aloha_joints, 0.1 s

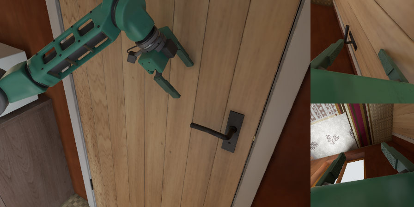R joints -43 -28 96 50 106 163 149, 324 59 1180, 0 0 -100, 0 100 0, 104. L joints 43 -14 45 93 143 102 104, 395 632 1168, 41 49 -77, -11 86 49, 102. Torso joints 466. Camera 644 94 1459, -44 71 -54, 84 54 3
[0.755, -0.247, 0.792, 1.631, 2.504, 1.786, 1.808, 0.98, -0.742, -0.480, 1.668, 0.871, 1.856, 2.851, 2.597, 1.00, 0.466]

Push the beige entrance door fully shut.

[0.773, -0.225, 0.787, 1.607, 2.518, 1.778, 1.797, 1.00, -0.745, -0.472, 1.665, 0.868, 1.856, 2.852, 2.600, 1.00, 0.465]
